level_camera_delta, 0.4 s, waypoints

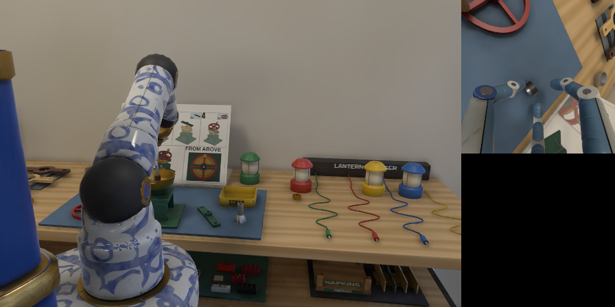R -326 443 1225, -52 85 11, -22 -26 94, 48, tips 0 -32 146, 27 16 146, -28 16 147. Base. Camera 503, 0 28 96, 100 0 0

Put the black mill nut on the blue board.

R487502503487499443501t500500500i500500500m500500500
